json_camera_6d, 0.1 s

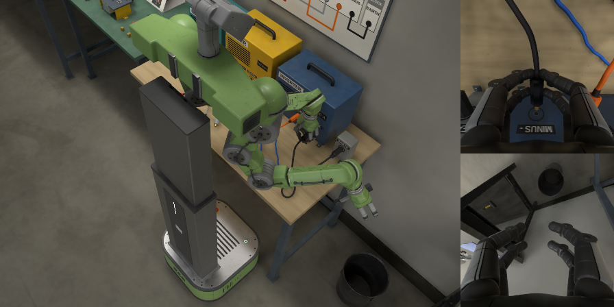R 517 215 1545, 47 60 65, -22 -63 74, 36, tips 18 -26 147, 18 26 146, -18 26 146, -18 -26 146. L 336 -74 1839, 0 57 82, -66 -61 43, 4, tips 19 9 145, 18 -11 145, -18 -16 146, -18 16 146. Base. Camera 2337, 1 -59 -81
{"right": {"position": [0.517, 0.215, 1.545], "rotation": [-0.856, 0.490, 0.166, -0.217, -0.631, 0.745], "gripper": 0.036, "thumb": [0.018, -0.026, 0.147], "index": [0.018, 0.026, 0.146], "middle": [-0.018, 0.026, 0.146], "ring": [-0.018, -0.026, 0.146]}, "left": {"position": [0.336, -0.074, 1.839], "rotation": [-0.749, 0.545, -0.378, -0.663, -0.615, 0.427], "gripper": 0.004, "thumb": [0.019, 0.009, 0.145], "index": [0.018, -0.011, 0.145], "middle": [-0.018, -0.016, 0.146], "ring": [-0.018, 0.016, 0.146]}, "base": [0.000, 0.000, 0.000]}

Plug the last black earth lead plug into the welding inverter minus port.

{"right": {"position": [0.518, 0.215, 1.545], "rotation": [-0.856, 0.490, 0.166, -0.217, -0.631, 0.745], "gripper": 0.036, "thumb": [0.018, -0.027, 0.146], "index": [0.018, 0.027, 0.146], "middle": [-0.018, 0.026, 0.146], "ring": [-0.018, -0.026, 0.146]}, "left": {"position": [0.344, -0.078, 1.845], "rotation": [-0.758, 0.544, -0.361, -0.653, -0.617, 0.439], "gripper": 0.000, "thumb": [0.019, -0.017, 0.129], "index": [0.018, 0.027, 0.118], "middle": [-0.018, 0.028, 0.117], "ring": [-0.018, -0.027, 0.118]}, "base": [0.000, 0.000, 0.000]}
